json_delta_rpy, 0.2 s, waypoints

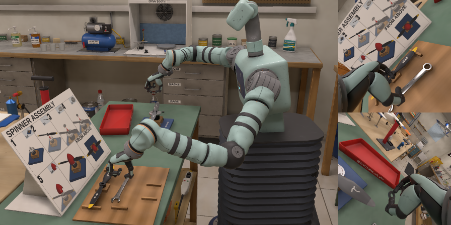R 508 -208 117, 0 0 -100, 98 -18 0, 8, tips 15 25 90, 15 52 92, 6 38 53. L 588 466 47, 1 0 -100, -98 19 -1, 14, tips 14 -20 91, 14 -58 91, 5 -37 62. Base. Camera 416 1499 683, 1 -93 -36, -100 -1 -1

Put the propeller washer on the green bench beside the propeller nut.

{"right": {"position": {"x": 3.7, "y": -38.0, "z": -5.0}, "rotation": {"roll": -0.2, "pitch": 0.0, "yaw": -0.1}, "grip": 0.00, "thumb": {"thumb_x": 0.7, "thumb_y": 7.2, "thumb_z": -3.4}, "index": {"index_x": 1.2, "index_y": -8.0, "index_z": -3.9}, "middle": {"middle_x": 0.0, "middle_y": 0.0, "middle_z": -0.1}}, "left": {"position": {"x": 0.1, "y": 0.0, "z": 0.0}, "thumb": {"thumb_x": -0.1, "thumb_y": 0.1, "thumb_z": 0.0}, "index": {"index_x": 0.4, "index_y": -0.5, "index_z": 0.4}, "middle": {"middle_x": 0.0, "middle_y": 0.0, "middle_z": 0.1}}, "base": {"forward": 0.1, "left": 0.0, "turn_left": 0.0}}
